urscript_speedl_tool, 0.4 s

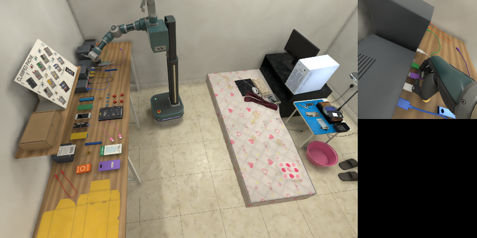R -883 1279 1661, -25 97 -5, -5 4 100, 3, tips 17 33 106, 19 58 109, 7 45 63, -11 43 55, -22 42 51. Base. Camera 1305, -1 80 60, 100 1 0

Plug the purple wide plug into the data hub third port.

speedl(in_tool([-0.011, 0.000, -0.005, -0.01, 0.00, -0.05]), a=5)
rq_move(255)
set_thumb([-0.002, -0.020, 0.015])
set_index([-0.004, 0.016, 0.014])
set_middle([0.000, 0.000, -0.003])
set_ring([0.000, 0.000, 0.000])
set_little([0.000, 0.000, -0.003])
set_base([0.000, 0.000, 0.000])
